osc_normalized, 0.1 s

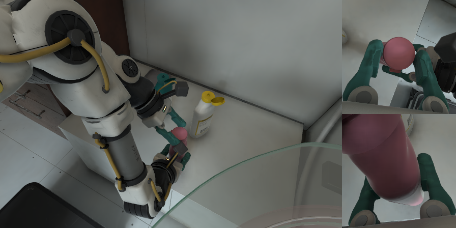R 464 -308 128, 87 2 -49, 2 -100 0, 43. L 468 -298 230, 12 -66 -74, -99 -17 0, 39. Camera 215 -397 639, 56 26 -78, 47 -88 4

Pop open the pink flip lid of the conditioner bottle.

[0.000, 0.000, 0.000, 0.000, 0.000, 0.000, 0.05, 0.005, -0.024, 0.005, -0.041, -0.005, -0.001, 0.17]
